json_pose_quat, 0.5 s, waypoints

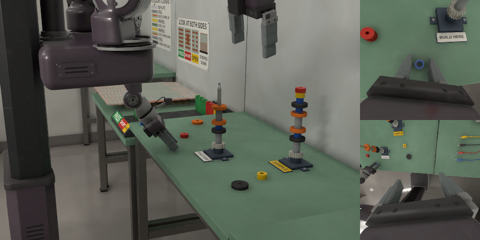R 323 -256 438, 23 23 -95, 17 -97 -19, 94. L 357 335 20, 60 -17 -78, -28 -96 -1, 42. Base. Camera -171 -1098 543, 35 90 -27, 93 -36 -1
{"right": {"position": [0.323, -0.256, 0.438], "rotation": [0.108, -0.984, -0.073, -0.124], "gripper": 0.094}, "left": {"position": [0.357, 0.335, 0.020], "rotation": [0.042, 0.934, -0.134, 0.328], "gripper": 0.042}, "base": [0.000, 0.000, 0.000]}

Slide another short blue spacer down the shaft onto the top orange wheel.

{"right": {"rotation": [0.108, -0.984, -0.073, -0.125]}, "left": {"position": [0.357, 0.336, 0.020], "gripper": 0.000}}
